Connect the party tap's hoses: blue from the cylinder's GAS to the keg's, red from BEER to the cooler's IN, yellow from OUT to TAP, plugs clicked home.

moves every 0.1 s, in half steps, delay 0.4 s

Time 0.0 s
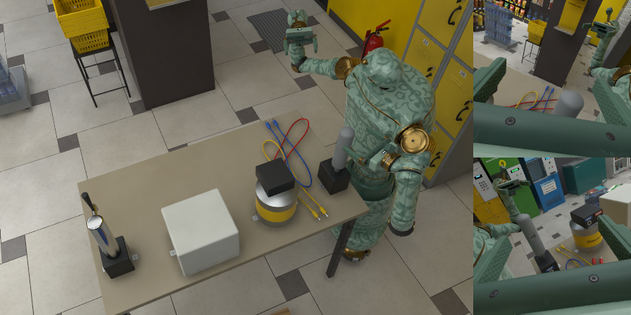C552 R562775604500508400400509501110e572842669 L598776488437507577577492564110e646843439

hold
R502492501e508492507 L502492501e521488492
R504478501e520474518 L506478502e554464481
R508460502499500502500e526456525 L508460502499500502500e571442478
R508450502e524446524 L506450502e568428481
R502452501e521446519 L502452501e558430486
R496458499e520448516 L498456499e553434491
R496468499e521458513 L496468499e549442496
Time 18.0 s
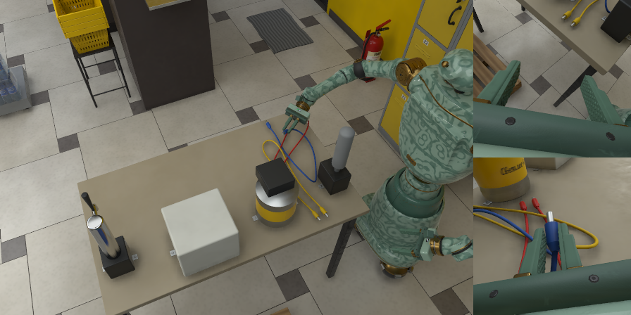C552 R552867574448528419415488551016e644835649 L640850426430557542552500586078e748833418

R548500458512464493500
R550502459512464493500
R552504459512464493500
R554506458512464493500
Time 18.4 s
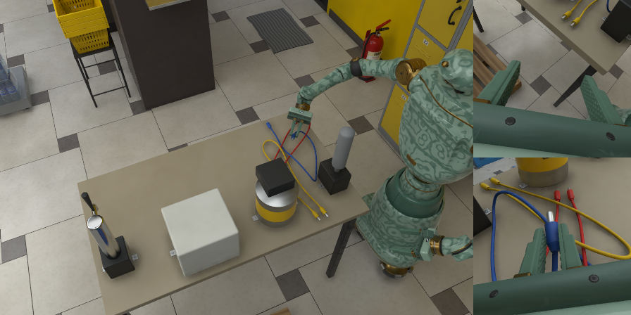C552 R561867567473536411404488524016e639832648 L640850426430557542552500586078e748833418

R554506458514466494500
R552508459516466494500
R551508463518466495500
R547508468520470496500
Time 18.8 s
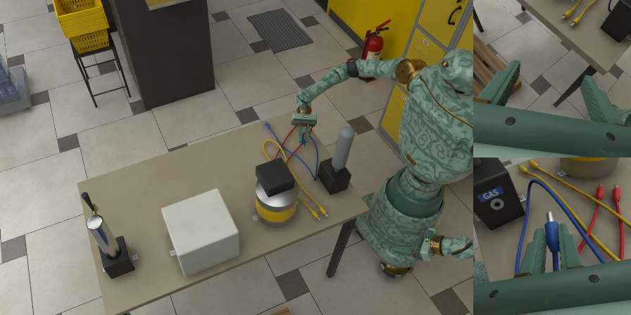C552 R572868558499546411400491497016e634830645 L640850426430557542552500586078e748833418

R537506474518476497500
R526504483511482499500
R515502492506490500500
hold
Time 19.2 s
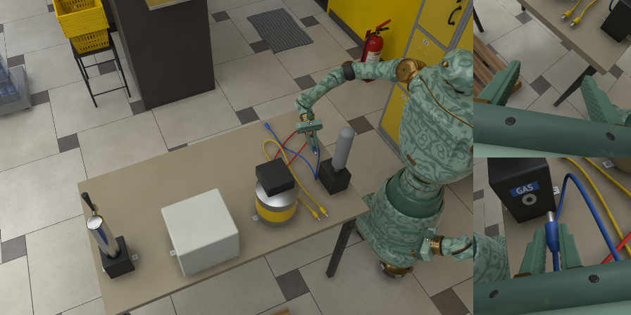C552 R583870550522556420404497471016e627830639 L640850426430557542552500586078e748833418

hold
hold
R511510484500498500500
R519520470500496500500
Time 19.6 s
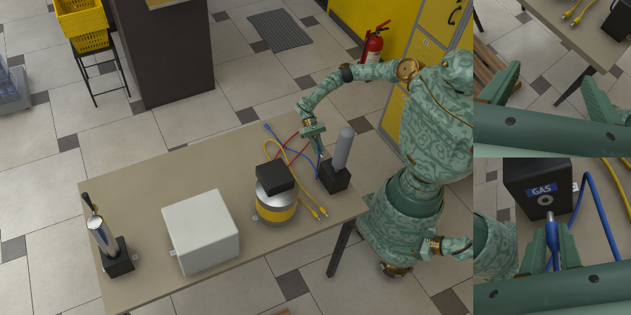C552 R588871547531562428408500460016e624829635 L640850426430557542552500586078e748833418

R520518466
R517512470
R514504473
R513500477
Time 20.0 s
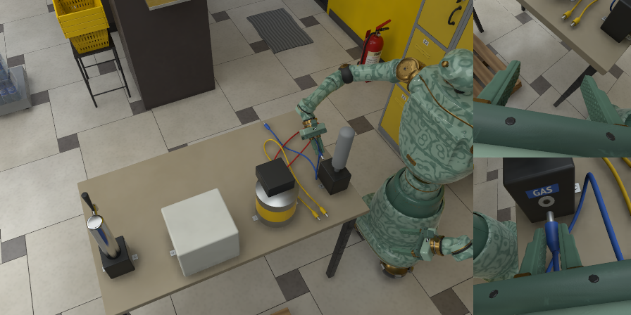C552 R589873544532562429409500459016e623830635 L640850426430557542552500586078e748833418

R511498476
R514498473
R515498471
R516498469498498499500
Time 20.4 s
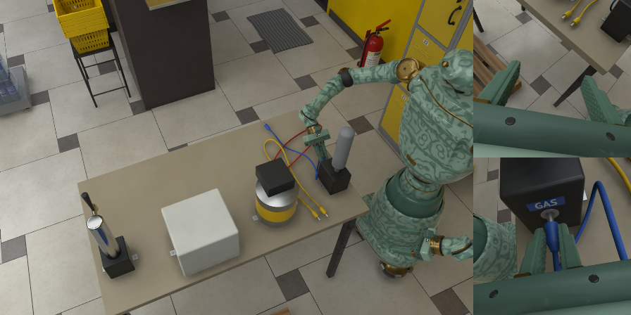C552 R593875538532563429409500459016e623833631 L640850426430557543552500586078e748833418

R516500469
R513498479
R510498486
R506498495
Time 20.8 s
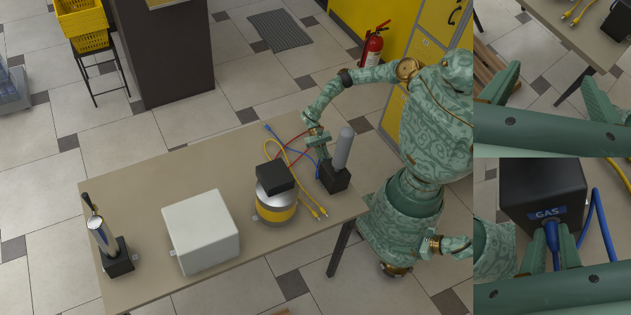C552 R594875536531564430409500459016e623833630 L639850427430557542552500586078e748833418

R502498501
R501498504
R501498504
hold
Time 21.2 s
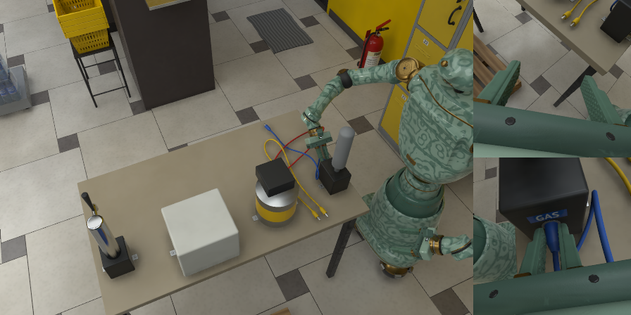C552 R594875535532564430409500459016e622833629 L639850427430557542552500586078e748833418

hold
R501498504500500500513
hold
hold
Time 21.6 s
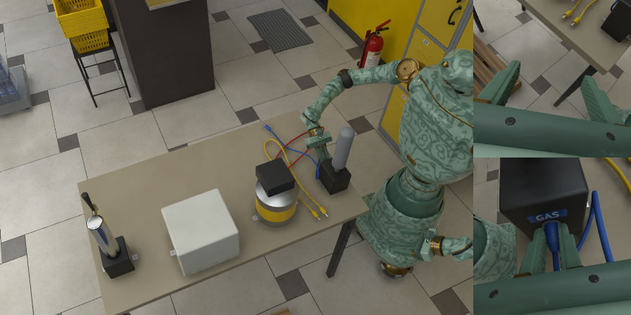C552 R594875535532563429409500458016e622833630 L640850426430557542551500586078e748833418

hold
R496492505500500500493
R493478515498500499500
R488464528496504499509
R480460538492512498500
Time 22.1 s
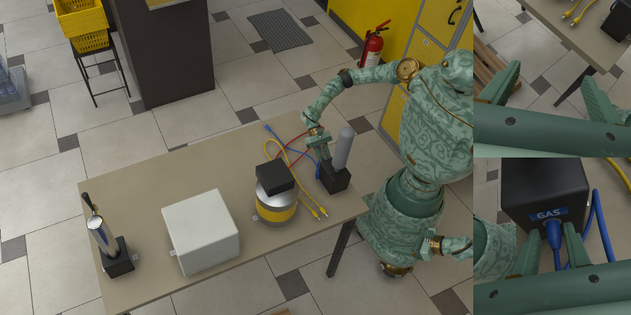C552 R594875536532563429409500459029e623833630 L640850426430557543552500586078e748833418

R480462540488518498509
R478468537485522500500
R478474533484526499500
R476478530484528499500
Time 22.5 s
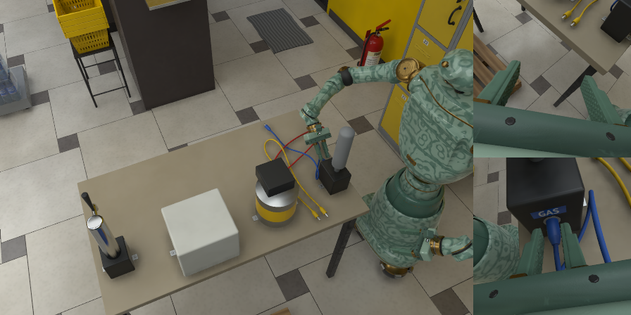C552 R592870539531562428408500460024e623831633 L640850426430557543552500586078e748833418

R477484527487526500500
R481488521489520501500
R490492514494512500503
R496496507498506501500
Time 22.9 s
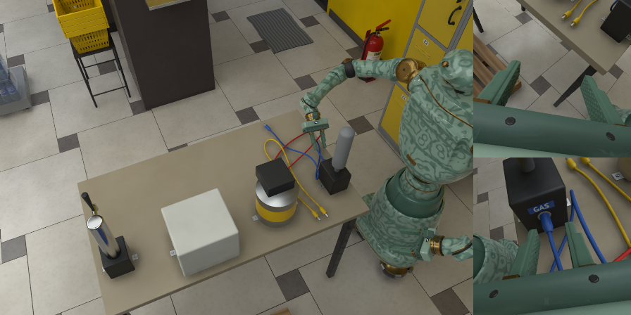C552 R587864547519553418403497476033e628827643 L640850426430557543552500586078e748833418

hold
R500500500500500500500
hold
hold
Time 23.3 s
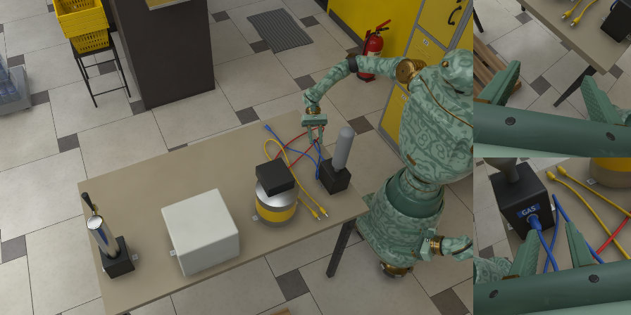C552 R583861552506547412400496491036e633825648 L640850426430557543552500586078e748833418

hold
hold
hold
R502500499
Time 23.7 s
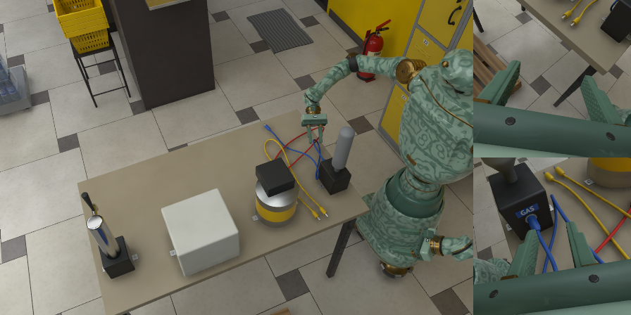C552 R583861552505547412400496492036e633825648 L640850426430557543552500586078e748833418

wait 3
R491496510496510499500
R479492521494520500503
R471490529492528500500
R466490531492532500505
R463494533492536500500
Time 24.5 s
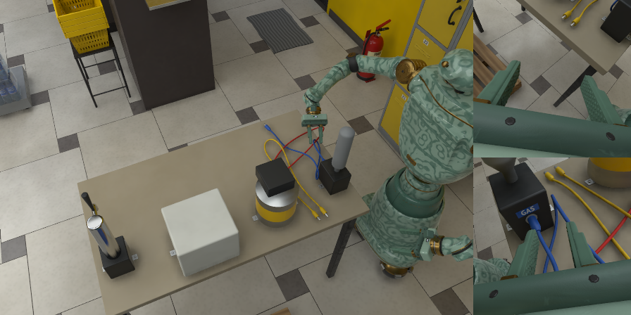C552 R583861552505547412400496492036e633825648 L640850426430557543552500586078e748833418

R463498533492538500500
R464500531492536500500
R466504530490536499504
R467506528490536499500
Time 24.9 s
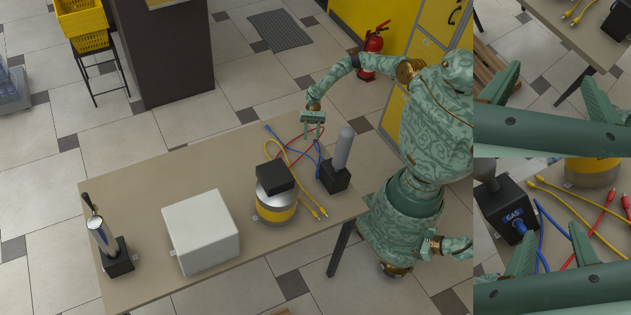C552 R577859557488542410401497512041e637822653 L640850426430557543552500586078e748833418

R467506526490536497500
R468506524488536498500
R468506522487536500504
R471504521485536500500
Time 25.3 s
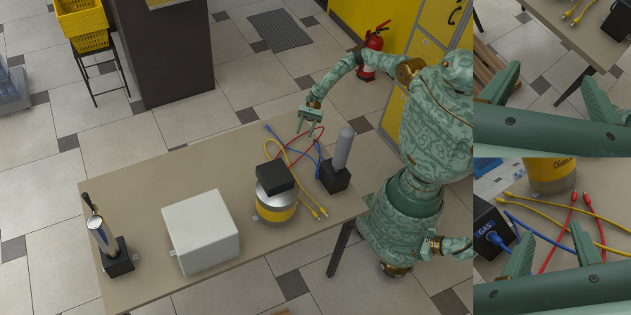C552 R569860564464536414408500539045e642820656 L640850426430557543552500586078e748833418

R471502521485536502500
R471500521487536502500
R473500521487534502504
R473498519486534504500e497520489
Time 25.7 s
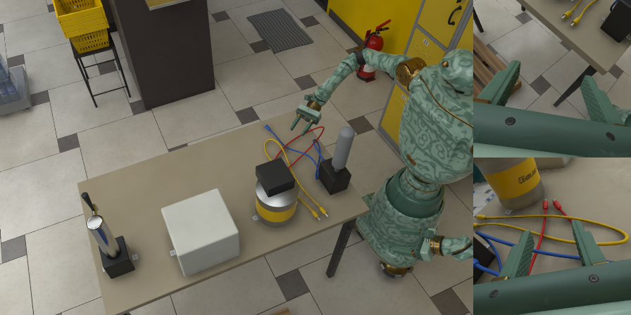C552 R561861569442530424422505562049e644821657 L640850426430557543552500586078e748833418

R473496521488536505500e496522486
R475494522491538503500
R477496520491538502504
R477496520493538502500
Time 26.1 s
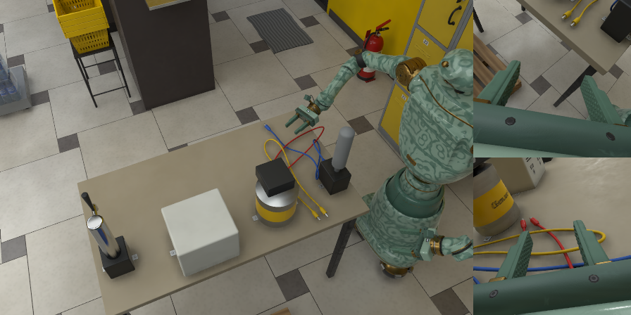C552 R555861573424522439441513580053e645825655 L640850426430557542552500586078e748833418

R477498522494538500500
R477498522495538496500
R477500522497536495505
R479504521500536492500
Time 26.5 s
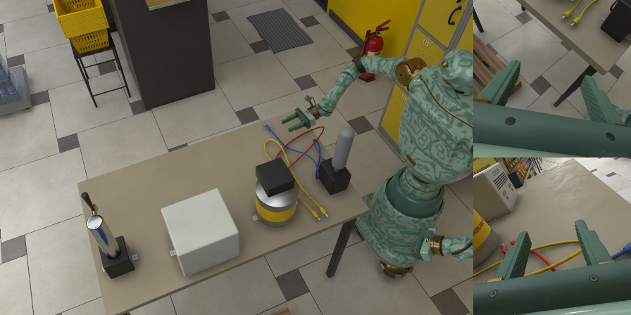C552 R549860577409516461464518592057e643831652 L640850426430557542552500586078e748833418

R482508520502536488500
R484510520502536486500
R484512518503536484504
R485514516501534482500
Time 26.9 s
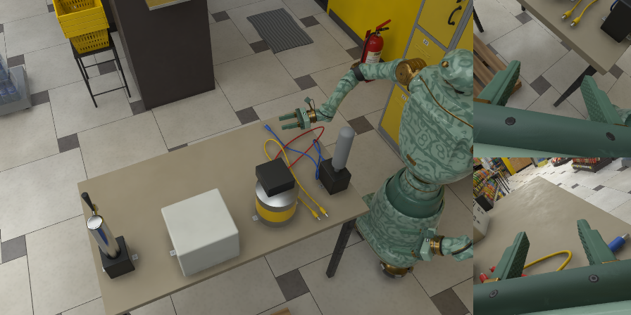C552 R543860582402517487491522597062e641838645 L640850426430557542552500586078e748833418

R487516515501532482500
R489516516501532482500
R491516516500532479504
R492516514500532479500e464496452
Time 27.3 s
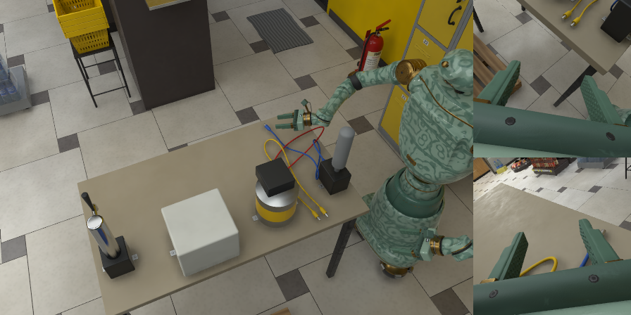C552 R539863586405527514520519596066e637844635 L640850426430557542552500586078e748833418

R494514513499534481500
R496512513499534483500
R498510512498534485505
R503508511498534485500
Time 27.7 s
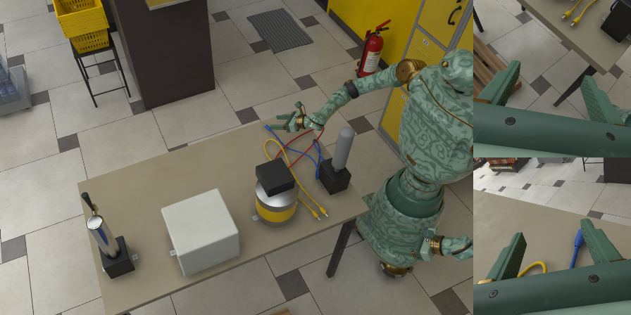C552 R536866589414538534542514590070e630846624 L640850426430557542552500586078e748833418

R505506510498534487500
R505502506499528489500
R503500503500520494500
R503500503499512496500
